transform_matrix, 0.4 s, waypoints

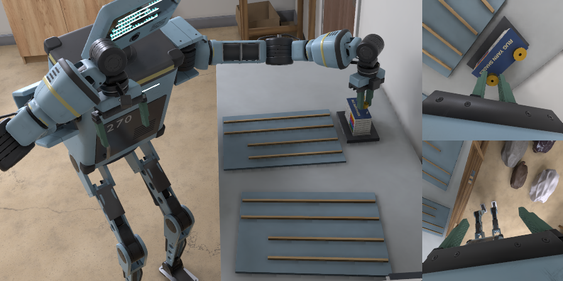R 398 -167 363, 0 0 -100, 0 -100 0, 110. L 534 643 118, 0 0 -100, 18 98 0, 24. Base. Camera 1382 -614 1088, -65 47 -59, 63 77 -9
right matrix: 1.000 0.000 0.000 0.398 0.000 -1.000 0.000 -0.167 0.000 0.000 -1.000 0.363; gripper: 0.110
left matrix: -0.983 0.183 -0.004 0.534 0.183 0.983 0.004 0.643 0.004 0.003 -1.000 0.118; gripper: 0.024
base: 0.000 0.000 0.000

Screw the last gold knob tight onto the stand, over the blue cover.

left matrix: -0.983 0.183 -0.003 0.542 0.183 0.983 0.004 0.642 0.004 0.003 -1.000 0.117; gripper: 0.015
